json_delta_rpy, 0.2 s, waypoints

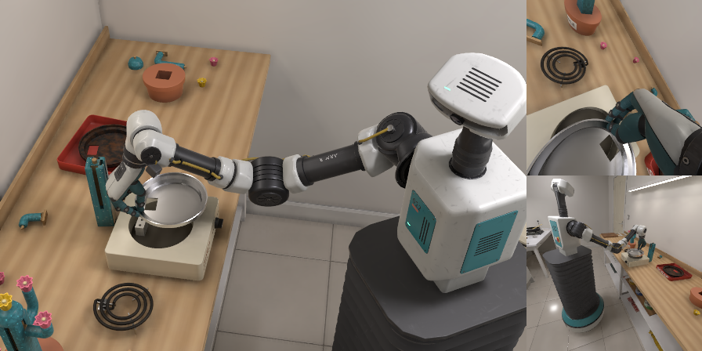R 572 -414 137, -27 2 -96, 96 4 -27, 0, tips 15 39 123, 24 51 125, 6 52 124, -10 43 56, -22 42 51. Base. Camera 709 669 1282, -28 -66 -70, -93 37 3

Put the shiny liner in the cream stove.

{"arm": {"position": {"x": 27.2, "y": 4.8, "z": 0.4}, "rotation": {"roll": -0.3, "pitch": -0.5, "yaw": -4.2}, "thumb": {"thumb_x": 8.0, "thumb_y": 44.1, "thumb_z": -30.2}, "index": {"index_x": -6.9, "index_y": -24.4, "index_z": -14.0}, "middle": {"middle_x": -0.9, "middle_y": -19.1, "middle_z": -12.1}, "ring": {"ring_x": -0.5, "ring_y": -0.5, "ring_z": 0.6}, "little": {"little_x": 0.3, "little_y": 0.0, "little_z": -0.1}}, "base": {"forward": 0.1, "left": -0.1, "turn_left": 0.0}}
